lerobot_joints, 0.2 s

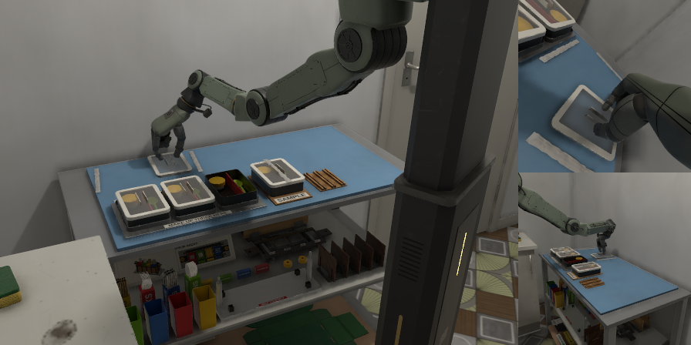R joints 15 50 43 35 -78 -81, 802 -68 872, 10 -6 -99, 49 87 0, 18, tips 20 30 149, 20 83 150, 8 52 90, -14 48 80. Torso joints 643. Base. Camera -414 986 1599, 55 -70 -45, -78 -62 1
{"j1.pos": 14.5, "j2.pos": 49.9, "j3.pos": 42.6, "j4.pos": 34.5, "j5.pos": -78.1, "j6.pos": -80.7, "grip.pos": 16, "thumb_x.pos": 19.8, "thumb_y.pos": 29.9, "thumb_z.pos": 148.7, "index_x.pos": 20.3, "index_y.pos": 82.5, "index_z.pos": 149.9, "middle_x.pos": 7.8, "middle_y.pos": 52.1, "middle_z.pos": 89.6, "ring_x.pos": -13.6, "ring_y.pos": 48.4, "ring_z.pos": 79.6, "t1.pos": 643.5, "forward.pos": 0.0, "left.pos": 0.0, "turn_left.pos": 0.0}

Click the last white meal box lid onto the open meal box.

{"j1.pos": 14.5, "j2.pos": 50.0, "j3.pos": 40.5, "j4.pos": 34.8, "j5.pos": -76.3, "j6.pos": -82.0, "grip.pos": 16, "thumb_x.pos": 19.9, "thumb_y.pos": 29.8, "thumb_z.pos": 148.7, "index_x.pos": 20.1, "index_y.pos": 82.4, "index_z.pos": 149.8, "middle_x.pos": 7.4, "middle_y.pos": 52.5, "middle_z.pos": 89.3, "ring_x.pos": -13.6, "ring_y.pos": 48.7, "ring_z.pos": 79.2, "t1.pos": 643.5, "forward.pos": 0.0, "left.pos": 0.0, "turn_left.pos": 0.0}
